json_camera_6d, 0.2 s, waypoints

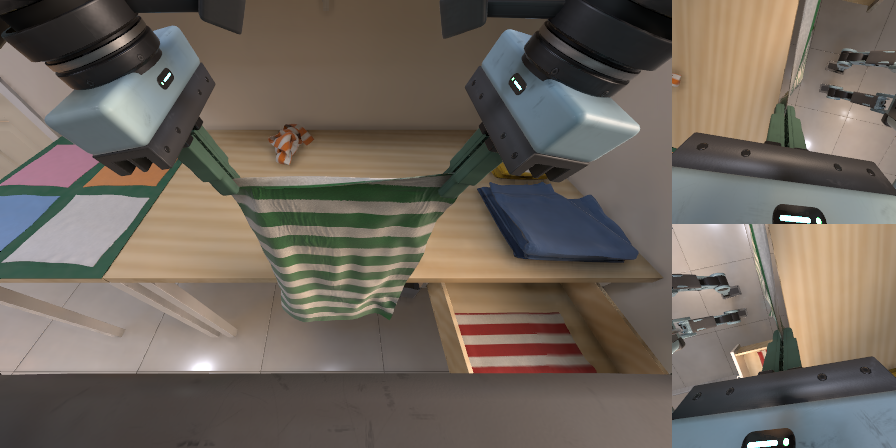R 131 -45 254, -21 49 85, -1 -87 50, 2. L -124 -49 255, 20 50 84, -1 86 -51, 2. Base. Head 0 52. Camera 1304, 0 -62 -78
{"right": {"position": [0.131, -0.045, 0.254], "rotation": [-0.978, -0.097, -0.183, -0.007, -0.868, 0.497], "gripper": 0.002}, "left": {"position": [-0.124, -0.049, 0.255], "rotation": [0.980, -0.090, -0.179, -0.014, 0.862, -0.506], "gripper": 0.002}, "base": [0.000, 0.000, 0.000], "head": [0.000, 0.899]}

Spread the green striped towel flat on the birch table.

{"right": {"position": [0.132, -0.022, 0.280], "rotation": [-0.979, -0.106, -0.177, -0.002, -0.854, 0.520], "gripper": 0.002}, "left": {"position": [-0.126, -0.025, 0.281], "rotation": [0.980, -0.095, -0.177, -0.013, 0.848, -0.530], "gripper": 0.000}, "base": [0.000, 0.000, 0.000], "head": [-0.001, 0.899]}
